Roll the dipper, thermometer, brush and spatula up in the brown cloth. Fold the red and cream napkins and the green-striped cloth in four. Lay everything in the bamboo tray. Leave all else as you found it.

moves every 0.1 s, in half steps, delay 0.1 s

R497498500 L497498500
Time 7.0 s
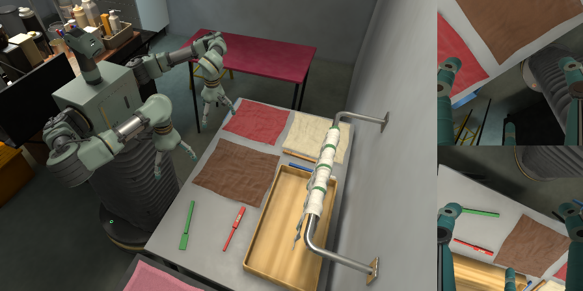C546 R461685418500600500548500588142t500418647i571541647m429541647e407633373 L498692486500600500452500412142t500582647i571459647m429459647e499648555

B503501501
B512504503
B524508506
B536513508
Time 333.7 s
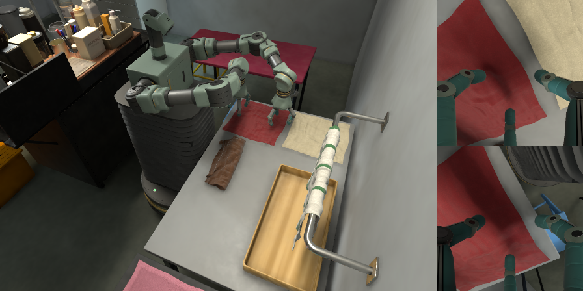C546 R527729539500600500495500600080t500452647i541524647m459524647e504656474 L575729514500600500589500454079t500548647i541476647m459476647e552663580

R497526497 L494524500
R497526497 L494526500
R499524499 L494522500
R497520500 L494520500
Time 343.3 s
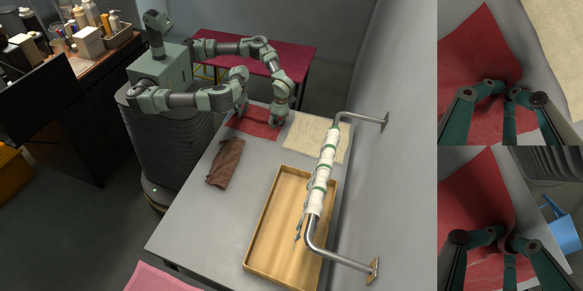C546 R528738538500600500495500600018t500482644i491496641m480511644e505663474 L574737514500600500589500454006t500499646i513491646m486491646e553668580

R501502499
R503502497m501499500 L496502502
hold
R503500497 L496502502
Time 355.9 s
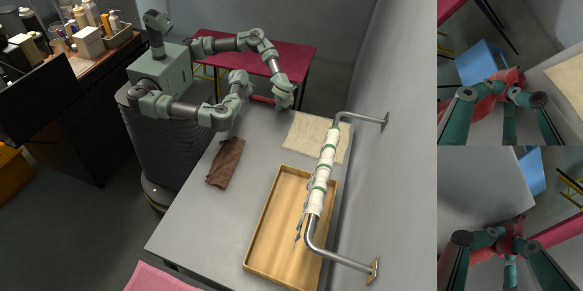C546 R541731565524582552489449585014t500485644i489495639m484509643e504682468 L588731543524582552589502455006t500499646i513491646m487491646e549656573

R473508447 L470508447
R473508447 L473508447
R473506447 L473506447
R472506446 L473506447
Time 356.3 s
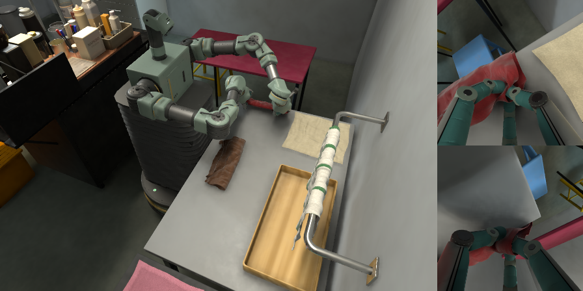C546 R537733556524582552489449585014t500485644i489495639m484509643e501684459 L583733534524582552589503455006t500499646i513491646m487491646e547658566

R472506446e470500447 L472504446
R472506448 L472504448
R476504453 L476502453
R479500461 L478502460
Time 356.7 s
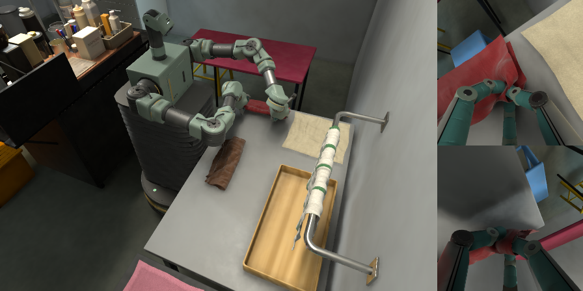C546 R533734548524582552489449585014t500485644i489495639m484509643e496684451 L580734526524582552589502455006t500499646i513491646m487491646e544660558

R484500468 L484500468
R487500476 L485500478
hold
L496498496
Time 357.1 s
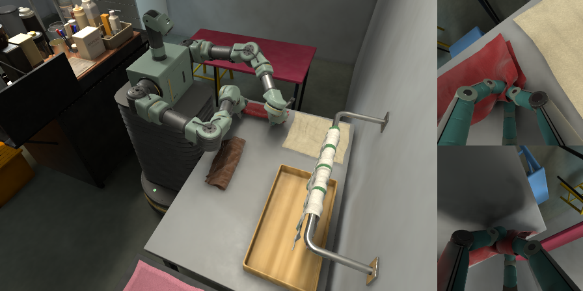C546 R530735542524582552489449585014t500485644i489495639m484509643e493685445 L577735520524582552589502455006t500499646i513491646m487491646e542662552

hold
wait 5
R497496503
L499498504
hold
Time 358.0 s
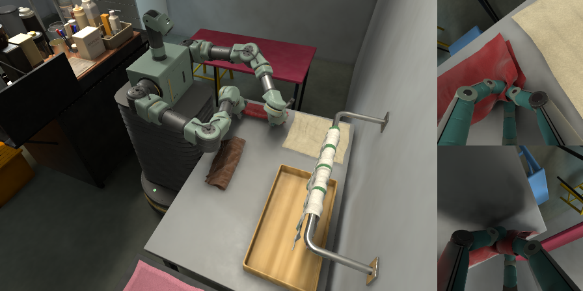C546 R530735541524582552489449585014t500485644i489495639m484509643e492685444 L576735519524582552589502455006t500499646i513491646m487491646e541662551

hold
R499498501
hold
Ri500499499 Lm510507494
Rt500497501i510504504m498501501 L499496501t500501499i495505497m504504497
R496496502t500487502i528515507m491505502 L500494500t500520502i507498500m493497500
R494494503t500480503i538521508m486508503 Lt500533502i514493501m486493501
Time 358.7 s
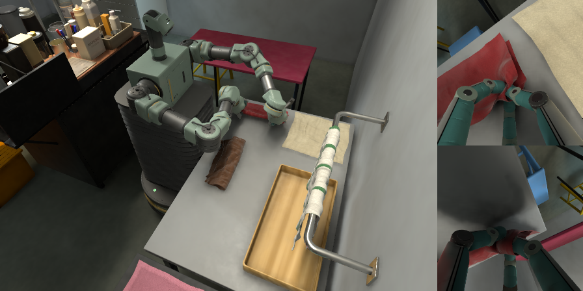C546 R530734541524582552489449585014t500485644i489495639m484510643e492685445 L576735519524582552589502455006t500499646i513491646m486491646e541662552

R493494502t500482502i535520505m487507503 L499494499t500530500i516490501m484491501
R493494502t500490501 L499494499i512493501m489494501
R493496502t500493501 L499494499t500507499i505497500
R493496502t500494501m498501500 L499494499t500502500m497498501
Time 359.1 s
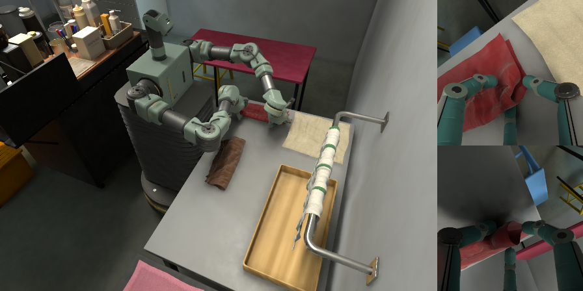C546 R529734541524582552489449585048t500468646i527516647m471517647e492684444 L577734519524582552589502455046t500531646i527484647m474485646e541662551

R493496502t500494501 L500494500m497498501
R492496500t500494501 L501494499
R492498500 L501494499
R493498502t500495501 L501494499
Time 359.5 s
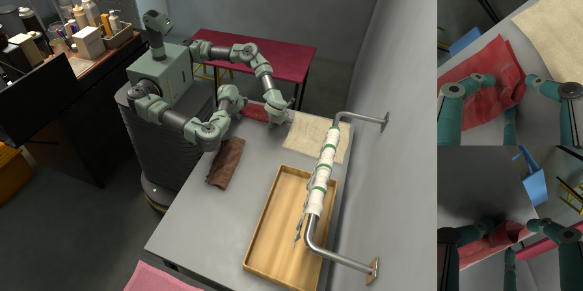C546 R528733541524582552489449585055t500465646i531518647m469518647e492684444 L577734518524582552589502455050t500533646i528484647m472483647e541662551

R493496502 L500494500m500501500
R492496503 L500494500m501501500
R492496503
R492496503t500498501 L500494500
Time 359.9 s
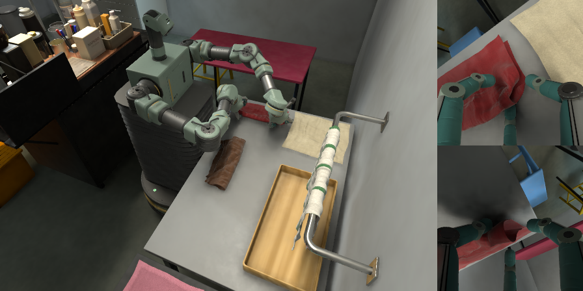C546 R527733541524582552489449585057t500462647i531518647m469518647e492684444 L577733518524582552589502455050t500533646i528484647m471483647e540661550

R493496502 L500494500
R493496502t500500501 L500492500
R493494502
Rt500501500
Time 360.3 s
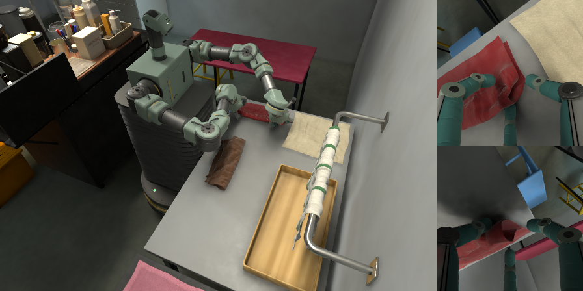C546 R526732541524582552489449585057t500461647i531518647m469518647e492683444 L578733518524582552589502455050t500533646i528484647m471484647e540661550

Rt500502499 L499496501
hold
Rt500502499
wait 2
R497498500 L497498497
R493498499 L497498494
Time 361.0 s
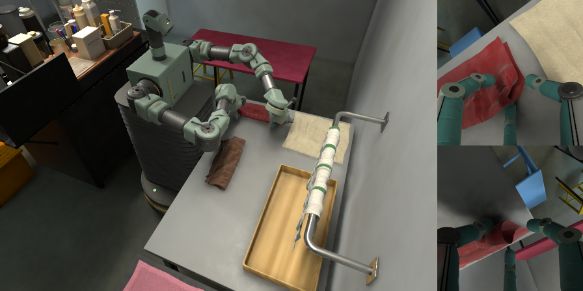C546 R526732541524582552489449585056t500464647i531518647m469518647e492683444 L578732517524582552589502455050t500533646i528484647m471484647e540661550

R489498495 L497496489
R483498492 L498496484
R478496488 L497494480
R476494485 L497494477
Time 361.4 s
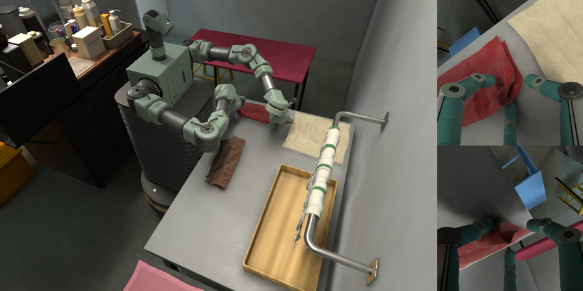C546 R525732541524582552489449585056t500464647i531518647m469518647e491683443 L578732516524582552589502455050t500533646i528484647m471484647e539662548

R478492482 L494492478
R480492481499500501500 L491492478497502500500
R483490481494500503500 L490490479496500502500
R484486482493500504500 L488486481494500503500
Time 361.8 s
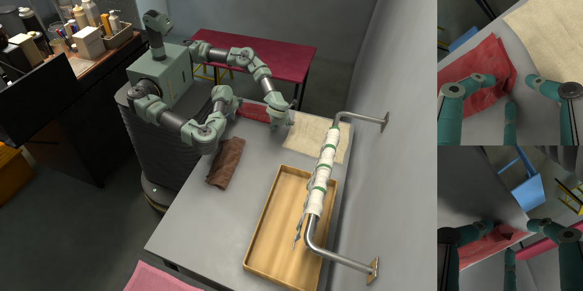C546 R522731538524582552489449585056t500464647i531518647m469518647e489683440 L577732512524582552589502455050t500533646i528484647m471484647e537663544

R485482481492500503500 L488482481492500503500
R487480482492500503500e494468492 L488480483492500503500
R488480483492500503500e493468490 L490480485492500503500
R490480485e493468493 L491480489493500504500
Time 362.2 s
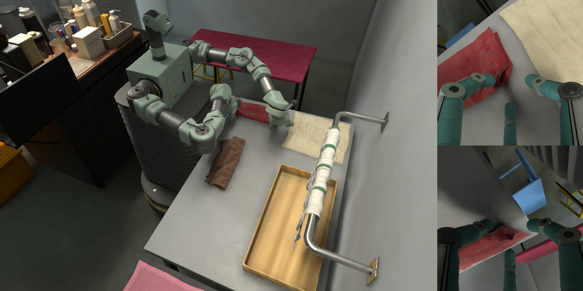C546 R519729534523584549490452587056t500464647i531518647m469518647e488679438 L576730508522584549589502455050t500533646i528484647m471484647e536662543

R491486489494500503500e496482496 L493484490494500503500
R494488492e496488496 L494486494496500502500
hold
hold
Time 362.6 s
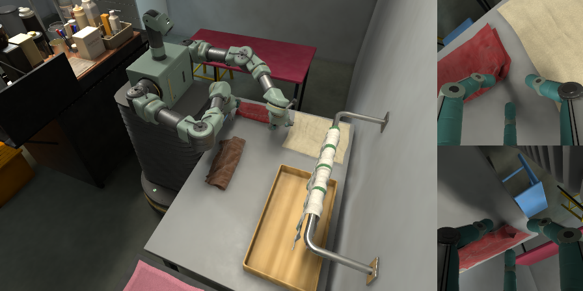C546 R518727532521586546491455589056t500464647i531518647m469518647e487675438 L575727506521586546589502455050t500533646i528484647m471484647e535661542

hold
R499498501
hold
hold
B496500500
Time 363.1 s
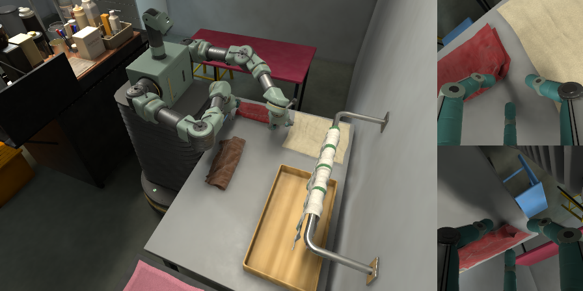C546 R518727531521586546491455589056t500464647i531518647m469518647e487674438 L575727506521586546589502455050t500533646i528484647m471484647e535660542

B483501500
B467502500
B456502500
B455502500
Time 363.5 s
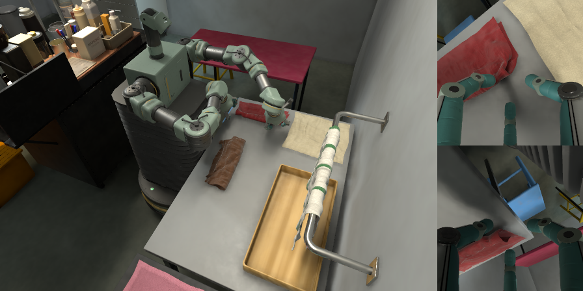C546 R512727535521586546491455589056t500464647i531518647m469518647e481674440 L568728509520586546589503455050t500533646i528484647m471484647e530660546

B464502500
R507502498499500501500 B481501499
hold
hold
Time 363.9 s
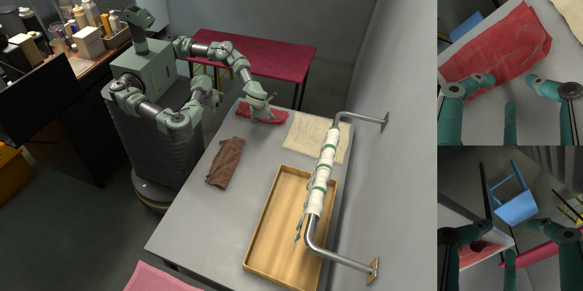C546 R498726542522586545490456589056t500464647i531518647m469518647e468674447 L555726516522587545589501455050t500533646i528484647m471484647e517660552

hold
hold
hold
hold
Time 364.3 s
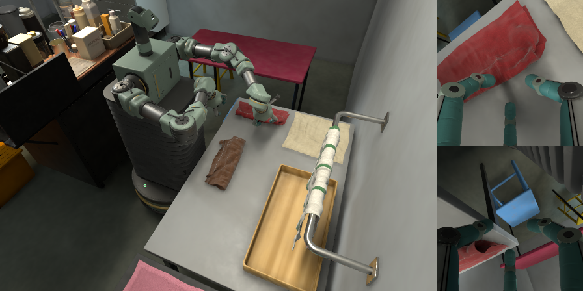C546 R501726540521587545491456589056t500464647i531518647m469518647e469674447 L557727514521586546589502455050t500533646i528484647m471484647e518660551

hold
hold
hold
hold
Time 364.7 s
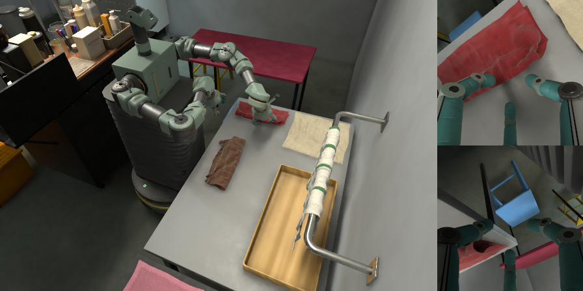C546 R500726541521587545491456589056t500464647i531518647m469518647e469674447 L557727514521586546589502455050t500533646i528484647m471484647e517660551

hold
hold
R501496499499496499500t500499500i501500500 L499494504i501500500
R507494496496492499500t500498500i502501500m499501500 L499492504499502501500t500502500i502499500m499499500
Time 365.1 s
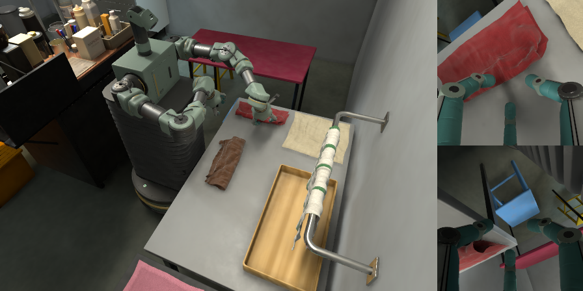C546 R500726541521587545491456589056t500464647i531518647m469518647e469674447 L557727515521586546589502455050t500533646i528484647m471484647e518660552

R511490491493484496500 L499486507497502503500
R517486488490478496500t500497500i503501500m497502500 L500484508493504504500t500503500i503498500m497498500
R522484485487472493500i502501500 L502480513492504506500i502499500
R529482481484468491500t500497500i503502500m497502500 L503478517492506506500t500503500i503498500m497498500
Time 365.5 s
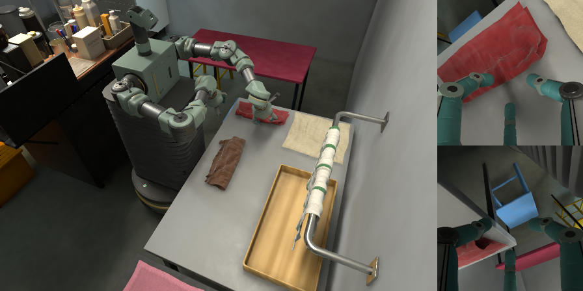C546 R502725539519588544482459590060t500462647i533519647m467519647e469672447 L557725515520588544589503454055t500536646i531482647m470483647e518659553

R532482481481464491500 L503478520492506506500
R536482479481462491500t500497500i503502500m497502500 L503478523490506507500t500503500i503498500m497498500
R535484481481460491500 L505480524490506507500
R536486482481460491500t500497500i503502500m497502500 L505484527490506507500t500504500i503498500m497498500
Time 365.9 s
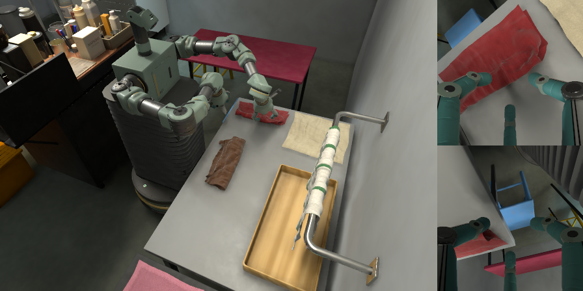C546 R507723535515591539463469588066t500459647i536521647m465521647e470666449 L558722517519590539587503451061t500539647i533481647m467481647e521655559

R536488482481462491500i502501500 L505486527490506507500t500503500
R539488482481462491500t500496500i503502500m497502500 L506488528490506507500t500504500i503498500m497498500
R538490481481462491500t500497500 L508488530490506507500
R539492482483460489500t500496500i503502500m496502500 L506490531492508506500t500503500i503498500m496498500
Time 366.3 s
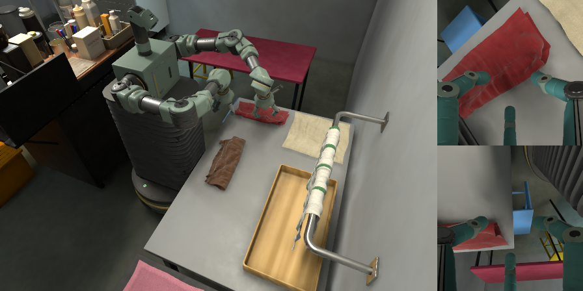C546 R513721532512594532443480580073t500455646i538522647m462522647e472661452 L559720521516593533585504447068t500542646i536479647m464479647e525653566

R538494483483462489500 L508492532492508506500
R539494485483462492500i502501500m498501500 L507492534492508509500t500504500i504498500m496498500
R541496483483460492500 L507494534492506509500
R541496483484460496500 L508494535490506507500t500503500m497499500
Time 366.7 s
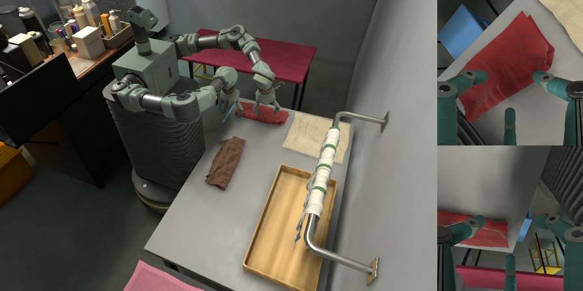C546 R520721529511596526427490567079t500452646i541524647m459524647e474657456 L561719526514595528582505444075t500546646i539477647m461477647e528651574

R542500485486458498500 L508496535490508507500i502499500
R542500485484460499500 L507498537490510507500
R545502488484458499500 L507500539489514509500
R545504488484460499500 L505502544486518509500
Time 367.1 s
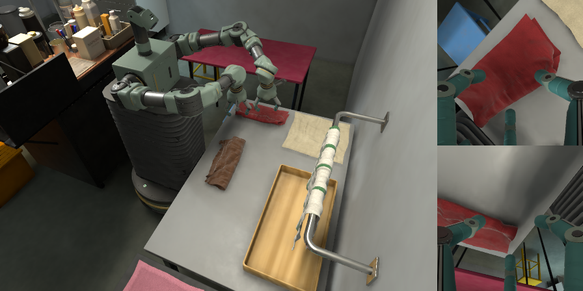C546 R527721526507598519413496550079t500452646i541524647m459524647e476655461 L562719531511597523580505440079t500548646i541476647m459477647e530651583

R546506489486458500500 L506506549486520509500
R548508490486458500500 L504510551485520510500
R549508492486458500500 L503512555486520509500
R549510492486458500500 L503516558485520510500
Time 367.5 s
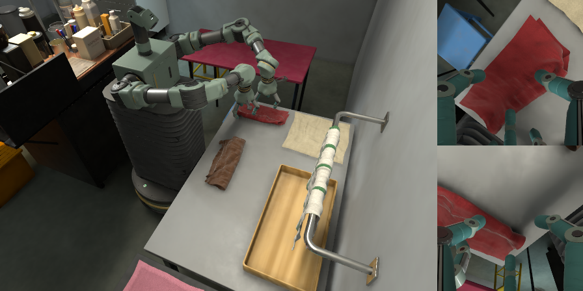C546 R535722524502599513404499529079t500452646i541524647m459524647e480654469 L563721539508599514572504431080t500548646i541476647m458476647e533652594

R551510493487460499500 L502518562486520509500
R549512494487460499500 L502518562486520509500
R547512495487464499500 L500518558489518509500
R538512495487468499500 L500516550489516509500
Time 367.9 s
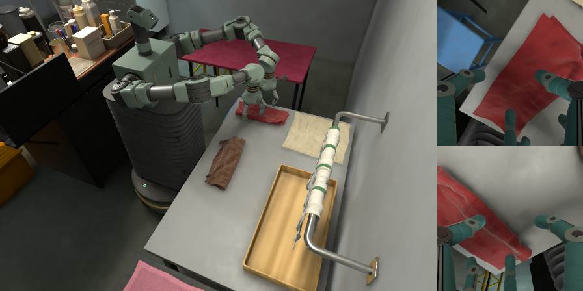C546 R543725523500600506400500507079t500452646i541524647m459524647e485655479 L564724548504600505564502423080t500548646i541476647m458476647e535655608

R530508495490474499500 L498514540492512506500
R521506495493480499500 L499510530493510504500
R513502498 L498504517
L497500509
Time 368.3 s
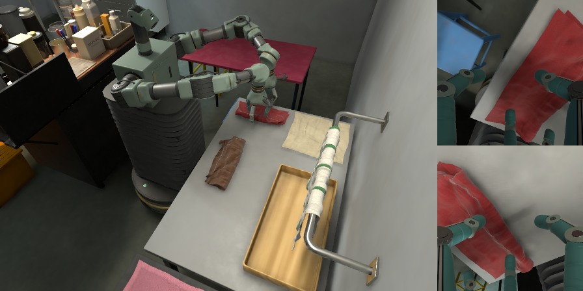C546 R549726522500600500400500492079t500452646i541524647m459524647e487657487 L564727555500600500559500419080t500548646i541476647m458476647e535658618

hold
hold
R496498499
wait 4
R496498496 L497496497
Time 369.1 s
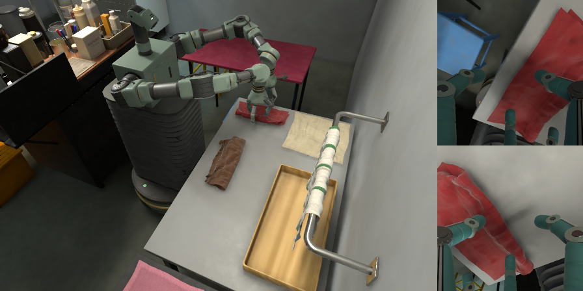C546 R549727522500600500400500491079t500452646i541524647m459524647e488657488 L564727555500600500558500418080t500548646i541476647m458476647e534658619

hold
hold
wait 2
R496500499 L497500497
R496504499 L497504497
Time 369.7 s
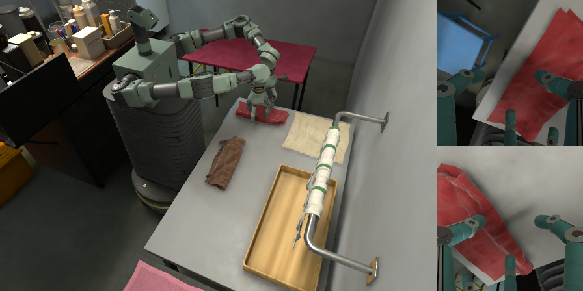C546 R549727522500600500400500491079t500452646i541524647m459524647e488657488 L564727555500600500558500418080t500548646i541476647m458476647e534658619

R497510500 L496508496
R497514500 L496512496
R497518500 L494518494
R497522500 L493522493
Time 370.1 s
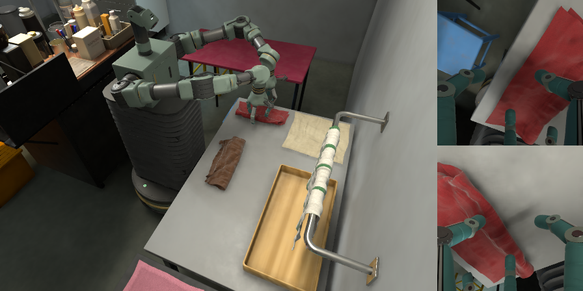C546 R549729522500600500400500491079t500452646i541524647m459524647e488658488 L564728555500600500558500418080t500548646i541476647m458476647e535659619

R499524499 L493526493
R499526499 L493526493
R499522499 L493522493
R497520500 L493518493
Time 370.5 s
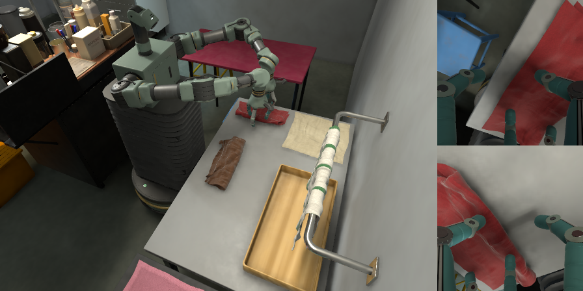C546 R549733522500600500400500491079t500452646i541524647m459524647e488661488 L563733554500600500558500418080t500548646i541476647m458476647e535662618

R497514500 L494514494
R497510500 L496510496
hold
hold
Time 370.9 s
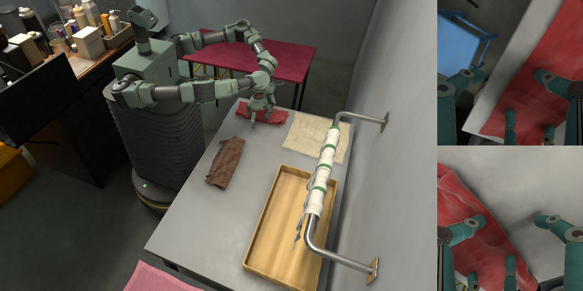C546 R549736522500600500400500491079t500452646i541524647m459524647e489663488 L563736553500600500558500418080t500548646i541476647m458476647e536663617

hold
R496498499
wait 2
R496500499 L497498500
R496502499 L497502500
R496504499 L497504500
R496506499 L497506500
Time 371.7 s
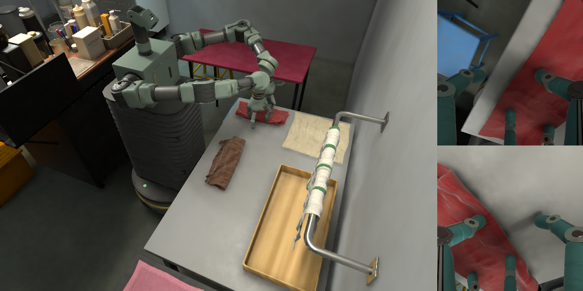C546 R549736522500600500400500491079t500452646i541524647m459524647e489663488 L563736553500600500558500418080t500548646i541476647m458476647e536664617

R497506500 L497506500
R497506500 L497506500
R499506499 L497504500
L497506500m500499500
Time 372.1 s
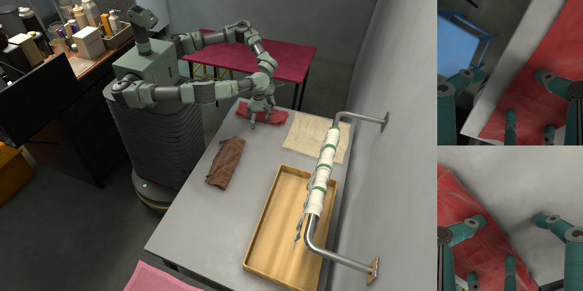C546 R549737522500600500400500491079t500452646i541524647m459524646e489664488 L563737553500600500558500418079t500548646i541476647m459477647e536665617

R499506499 L499504499
hold
hold
hold
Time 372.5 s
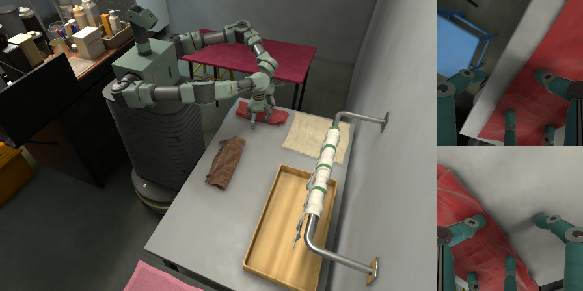C546 R549737522500600500400500491079t500452646i541524646m459524646e489664488 L563737553500600500558500419079t500548646i541476647m459476646e536665617

Rt500504500i497497500m503497500 Lt500496500i496502500m503502500
Rt500505500i496497500m504497500 Lt500495500m504503500
R496504499 Lt500495500i496503500
Rt500505500i496497500m504497500 L497504500t500495500i496503500m504503501
Rt500505500i496498500m504498501 Lt500495500i496503500m504502501
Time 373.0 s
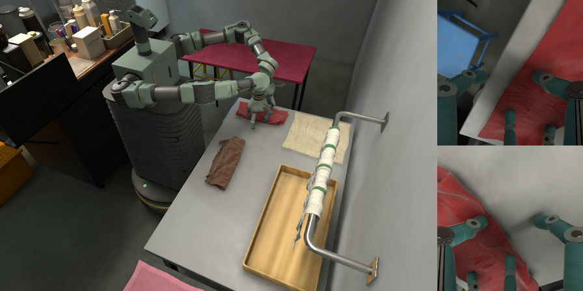C546 R549737522500600500400500491074t500456646i539523646m461523646e489664488 L563737553500600500558500418073t500544647i538478647m461477646e536665617

Rt500505500i496498500m504498501 Lt500495500i495502500m504502501
R499504499t500505500i496498500m504498501 L499504501t500495500i495502500m504503500
Rt500505500i496498500m504498500 Lt500495500i495502500
Rt500505500i496498500m504498500 Lt500495500i496503500m504503500
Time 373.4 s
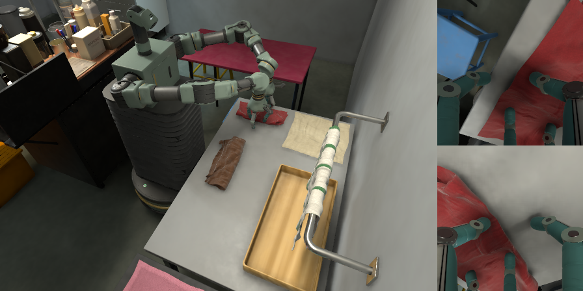C546 R549737522500600501400500491066t500460647i535520646m463521646e489664488 L562737553499600499558500418065t500539647i534480647m463478646e536665617

Rt500505500i496498500m504498500 L499502501t500495500i496503500m504502501
Rt500505500i496498500m504498500 Lt500495500i500501500
Rt500505500i496498500m504498500 L499504501t500494500m504502501
Rt500505500i496498500m504498500 Lt500494500m505502500
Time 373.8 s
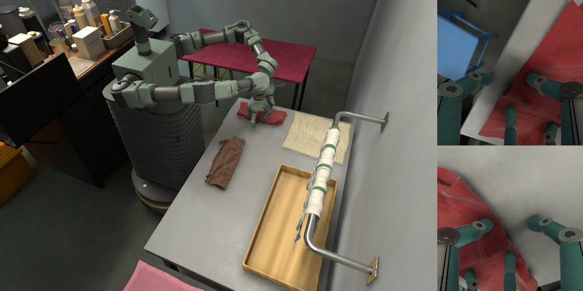C546 R549737522500600501400500491059t500464647i531518646m465519646e489664488 L562737553500600499558500418059t500535647i532482647m464481647e536665617

Rt500505500i496497500m500501500 Lt500494500m505502500
Rt500505500i496497500 Lt500494500m505502500
Rt500506500i496497500 Lt500494500m505502500
Rt500501499i496498500 L499504504t500493500m505502500
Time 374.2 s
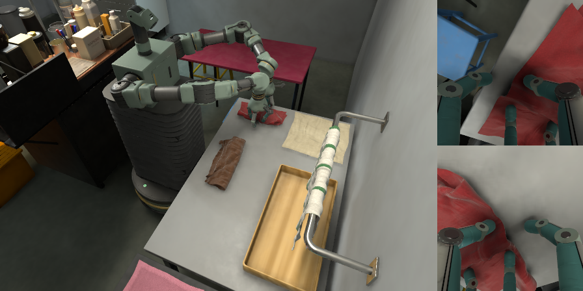C546 R550737522501600501400501491052t500468647i527515646m466519646e489664488 L563737552500600499558499418054t500530647i532482647m467482647e536665617

Ri496498500 Lt500499499m505502500
Ri496498500 Lm505502500
Ri496498500 Lm505502500
Rt500499500i496498500 Lm506501500
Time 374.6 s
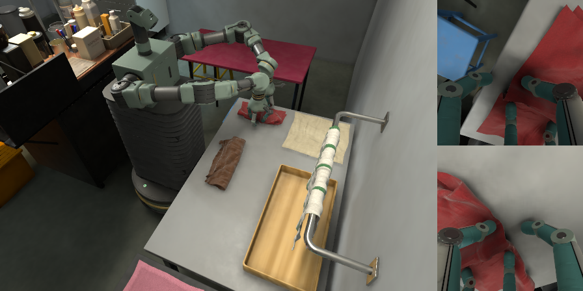C546 R550737522500600500400500491049t500468646i523513646m465518646e489664488 L563737552500600499558499418049t500528647i532482647m470485647e536665617

R497506497i496498500
Ri496498501 Lm506501500
Rt500499501 Lt500499500i497501499m503499499
Ri496498501m501502501 Lt500495499i493504498m508502498
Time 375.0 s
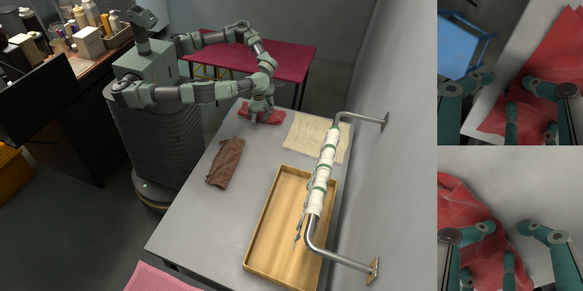C546 R549737522500600500400500491046t500468646i519511646m464518646e489664488 L562737553500600499558500418048t500528646i532482647m472487647e536665617

R496504499i496497500 Lt500493498i490505497m510503497
Ri495497500
R496506499i495497500 L499504501t500494498i494503498m507503498
Ri495497500m500502500 Lt500495499m504502499
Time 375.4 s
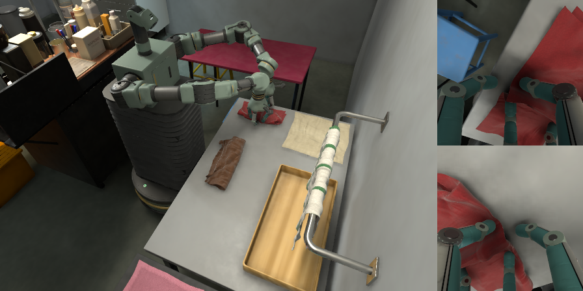C546 R549737522500600500400500491043t500467647i514508647m465519646e489664488 L563738553500600499558499418033t500523645i524486644m480489644e536665617

Ri495497500 Li497502500m503501499
R497504497i495497500 L497504503
Ri495497500 Lt500497500m502501500
Ri495497500 L497504503t500497500i498501500m502501500
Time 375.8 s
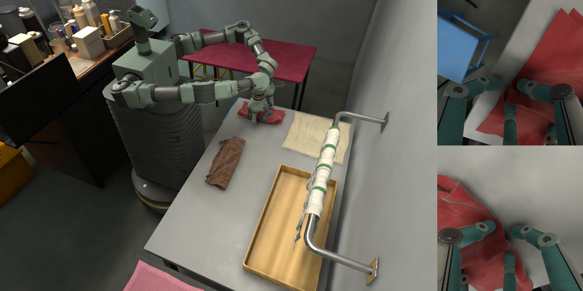C546 R549737522500600500400500491039t500467647i509505647m465519646e489664488 L563738553500600499558499418025t500520644i520488644m484491643e536665617

R496506499i495497500 Lt500497500i498501500m502501500
Ri495497500 Lt500496500m502501500
Ri495497500 Li498501500m502501500
Rt500504499i497498498m505498500 Li498501500m502501500
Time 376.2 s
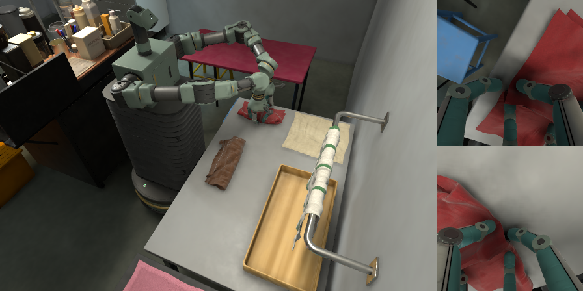C546 R549737522500600500400500491035t500467647i503502647m465519646e489664488 L563738552501600499558499418021t500518645i518489644m486492643e536665617

Rt500508498i494496495m509496499 Lt500496499i498502500m503502500
Rt500509498i494497495m510495499 L497506503t500496499i498501500
R497504497 Lt500496499i498501499
R497504497t500505499i497498498m506498499 L497504500t500497499i498501499m503501499
